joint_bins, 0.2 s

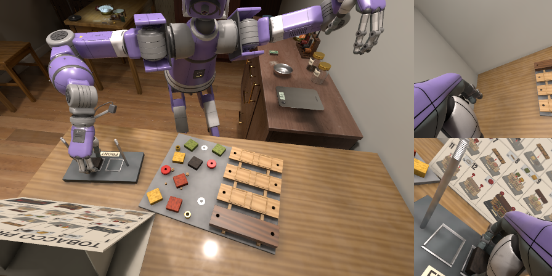R joints 131 111 -106 129 55 -60 44, 379 -460 858, -2 -7 -100, 95 -31 0, 38, tips 15 19 124, 24 72 125, 6 72 126, -10 42 56. L joints 160 67 -70 106 96 -109 40, 419 300 1215, 0 0 -100, -100 0 0, 96, tips 15 12 123, 21 -106 124, 4 -106 125, -13 -107 122. Torso joints 334. Base. Camera 837 -228 1438, -61 22 -76, 29 96 4

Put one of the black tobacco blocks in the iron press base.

128 128 130 128 130 127 127 110 128 126 128 128 129 128 128 129 128 128 128 128 128 128 128 128 128 128 128 255 128 128 128 128 128 128 128 128 128 128 128 128 128 128 128 128
